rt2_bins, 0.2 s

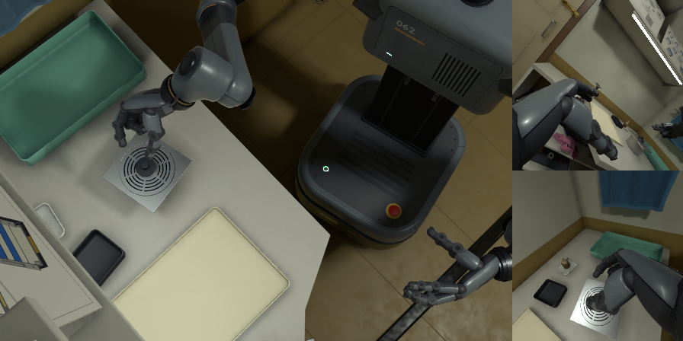R 534 -374 201, 61 17 -77, 1 -98 -20, 24, tips 17 19 123, 26 74 125, 6 43 75, -13 40 66. L 414 181 144, 16 -98 -7, -98 -15 -16, 96, tips 17 13 122, 29 -106 124, 6 -107 125, -18 -107 121. Camera 745 34 1362, -24 -16 -96, -55 83 0

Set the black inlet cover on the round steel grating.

0 128 128 145 128 128 128 193 128 128 128 128 128 128 128 128 128 128 128 128 128 128 128 128 128 128 0 128 128 128 128 128 128 128 128 128 128 128 128
